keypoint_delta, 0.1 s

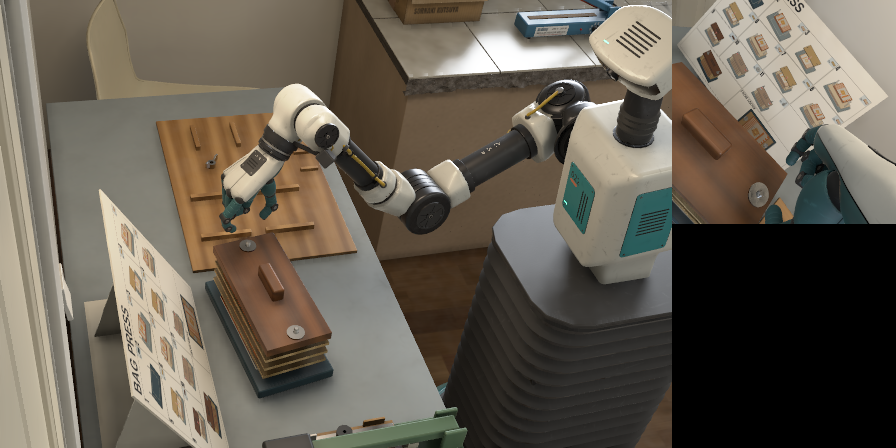R -27 1078 1181, 1 100 0, -78 1 -63, 31, tips 17 16 112, 15 81 116, 6 44 74, -10 40 66, -22 39 59. Base. Camera 1251, 8 67 74, 99 -12 0

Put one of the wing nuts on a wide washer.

R500500500526500521474500478t499474511i501521509m500500499r500500499l500500500 B500500500
